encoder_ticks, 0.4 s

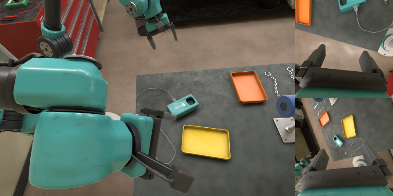R joints -9 22 81 0 47 -170, 698 -248 397, 48 37 -79, 0 -90 -43, 94. L joints -7 19 112 -16 27 120, 609 249 232, 39 -24 -89, -90 -29 -32, 94. Camera 726 -342 735, -21 48 -85, 97 23 -11
1947,2298,2973,2052,2587,115,94,1970,2269,3325,1862,2354,3417,94

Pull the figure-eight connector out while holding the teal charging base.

1945,2297,2987,2052,2576,190,94,1969,2274,3325,1868,2348,3422,49
